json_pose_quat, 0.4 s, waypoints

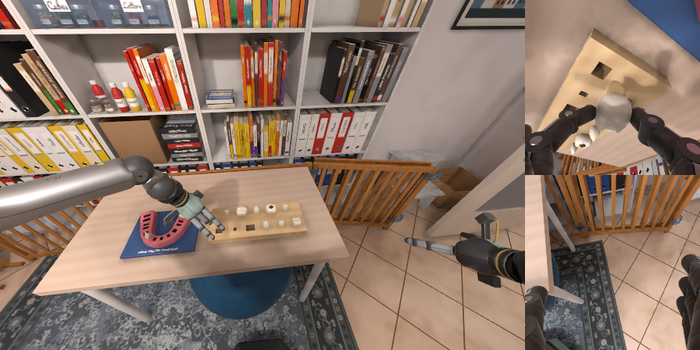R 356 -529 962, 67 -14 -73, -15 -99 5, 126, tips 0 -75 145, 23 74 147, 0 74 147, -23 74 147. L 563 175 872, 20 -33 -92, 85 53 0, 30, tips 0 25 145, 23 -88 140, 0 -23 147, -23 -88 140. Base. Camera 137 -7 1442, 75 -5 -66, -7 -100 0
{"right": {"position": [0.356, -0.529, 0.962], "rotation": [0.051, 0.929, -0.061, 0.362], "gripper": 0.126, "thumb": [0.000, -0.075, 0.145], "index": [0.023, 0.074, 0.147], "middle": [0.000, 0.074, 0.147], "ring": [-0.023, 0.074, 0.147]}, "left": {"position": [0.563, 0.175, 0.872], "rotation": [0.174, 0.473, 0.858, -0.099], "gripper": 0.030, "thumb": [0.000, 0.025, 0.145], "index": [0.023, -0.088, 0.140], "middle": [0.000, -0.023, 0.147], "ring": [-0.023, -0.088, 0.140]}, "base": [0.000, 0.000, 0.000]}

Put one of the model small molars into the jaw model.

{"left": {"position": [0.572, 0.213, 0.881], "rotation": [0.186, 0.342, 0.918, -0.073], "gripper": 0.015, "thumb": [0.000, 0.020, 0.144], "index": [0.023, -0.086, 0.140], "middle": [0.000, -0.015, 0.145], "ring": [-0.023, -0.086, 0.140]}}
